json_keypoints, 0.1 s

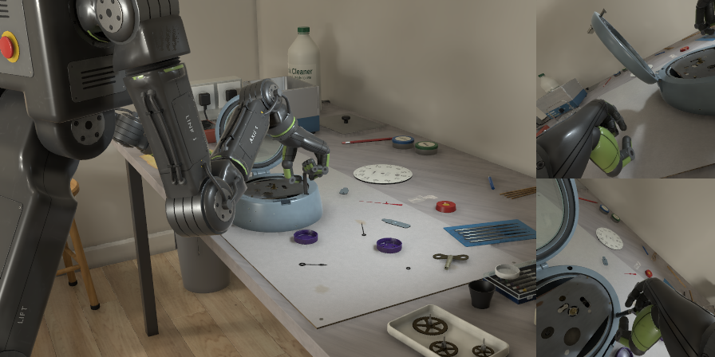R 434 -229 86, 0 0 -100, 93 -38 0, 8, tips 17 31 106, 18 64 108, 6 43 74, -10 40 66, -22 39 60. L 450 78 26, 22 -29 -93, -91 29 -31, 3, tips 17 -34 107, 18 -60 107, 6 -43 74, -10 -40 66, -21 -39 59. Base. Camera -620 -997 554, 73 60 -33, 62 -78 -4
{"right": {"points": [434.5, -229.1, 206.0, 421.1, -223.9, 86.1, 447.1, -234.6, 86.0], "thumb": [17.4, 30.5, 106.5], "index": [18.0, 63.9, 108.2], "middle": [6.1, 43.3, 74.0], "ring": [-9.8, 40.1, 65.8], "little": [-21.5, 38.7, 59.9]}, "left": {"points": [423.2, 113.5, 137.1, 439.7, 81.6, 22.0, 460.1, 75.1, 29.0], "thumb": [17.4, -33.9, 106.6], "index": [18.3, -59.6, 107.4], "middle": [6.1, -43.4, 74.2], "ring": [-10.0, -40.2, 66.2], "little": [-21.4, -39.3, 59.4]}, "base": [0.0, 0.0, 0.000]}

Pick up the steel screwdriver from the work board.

{"right": {"points": [435.0, -229.8, 198.2, 421.5, -224.6, 78.2, 447.5, -235.3, 78.1], "thumb": [17.4, 30.3, 106.6], "index": [17.5, 63.9, 108.1], "middle": [6.0, 43.4, 74.3], "ring": [-9.8, 40.0, 66.2], "little": [-21.3, 38.7, 60.1]}, "left": {"points": [423.2, 113.4, 137.1, 439.5, 81.7, 22.0, 460.3, 75.0, 29.0], "thumb": [17.3, -33.7, 106.7], "index": [18.2, -59.8, 107.5], "middle": [6.0, -43.3, 73.4], "little": [-21.1, -39.3, 59.5]}, "base": [0.0, 0.1, 0.000]}
